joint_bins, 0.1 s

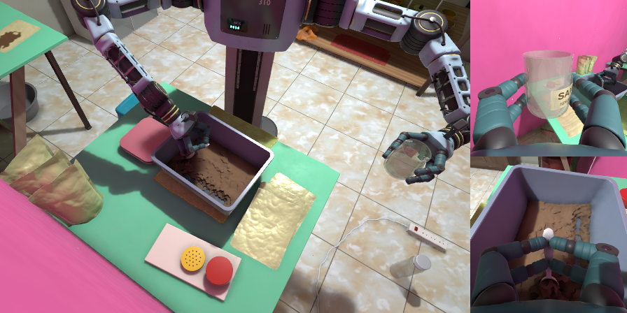R joints 93 56 -118 111 116 -19 44, 478 -80 100, 26 72 -65, 95 -30 5, 2, tips 19 -9 109, 19 9 108, -19 8 108, -19 -8 108. L joints 106 77 -126 65 16 69 163, 563 420 300, 58 -81 -3, -81 -59 0, 56, tips 19 35 131, 19 -37 131, -19 -39 131, -19 37 131. Torso joints 602. Base. Camera 965 55 828, -55 -4 -84, -15 99 5

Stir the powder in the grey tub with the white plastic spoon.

129 127 126 130 132 129 139 0 128 128 128 128 128 128 128 128 128 128 128 128 128 128 128 128 128 128 128 95 128 128 128 128 128 128 128 128 128 128 128 128 128 128 128 128
